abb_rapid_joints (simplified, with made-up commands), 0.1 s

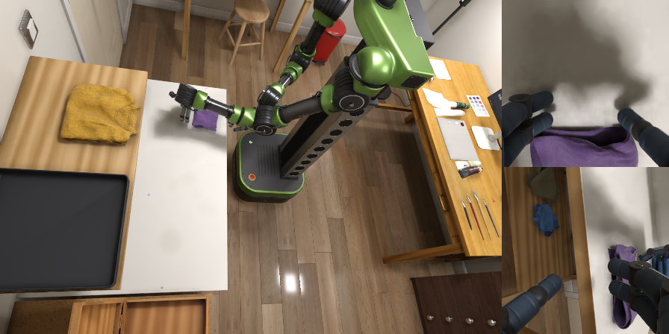R joints -56 -12 114 -5 -83 44, 388 95 816, 80 28 -54, 56 -1 83, 44, tips 0 -31 146, 12 30 147, -12 30 147. L joints -11 29 72 40 -99 96, 615 53 826, -1 1 -100, -21 -98 -1, 61, tips 0 40 145, 12 -39 146, -12 -38 147. Torso joints 593. Base. Camera 644 854 2041, -24 -40 -89, -97 3 25
T_ROB_R: MoveAbsJ [-56.4,-11.9,113.8,-5.0,-83.0,44.1], v10, fine, tool0;
T_ROB_R: g_MoveTo 43.7;
T_ROB_R: Set_thumb [0.0,-31.1,145.5];
T_ROB_R: Set_index [11.5,29.7,146.8];
T_ROB_R: Set_middle [-11.5,29.8,146.8];
T_ROB_L: MoveAbsJ [-10.6,28.9,71.7,39.8,-99.4,96.0], v10, fine, tool0;
T_ROB_L: g_MoveTo 61.2;
T_ROB_L: Set_thumb [0.0,39.8,145.3];
T_ROB_L: Set_index [11.5,-38.5,146.4];
T_ROB_L: Set_middle [-11.5,-38.5,146.5];
Set_torso [592.9];
Set_base [0.0,0.0,0.0];

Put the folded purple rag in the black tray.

T_ROB_R: MoveAbsJ [-56.6,-11.7,113.4,-5.1,-82.7,44.4], v20, fine, tool0;
T_ROB_R: g_MoveTo 43.5;
T_ROB_R: Set_thumb [0.0,-30.7,145.5];
T_ROB_R: Set_index [11.5,29.9,146.7];
T_ROB_R: Set_middle [-11.5,29.9,146.7];
T_ROB_L: MoveAbsJ [-10.6,28.6,70.8,39.8,-98.3,95.2], v60, fine, tool0;
T_ROB_L: g_MoveTo 61.3;
T_ROB_L: Set_thumb [0.0,40.1,145.3];
T_ROB_L: Set_index [11.5,-38.9,146.4];
T_ROB_L: Set_middle [-11.5,-38.8,146.6];
Set_base [-0.1,-0.1,0.0];
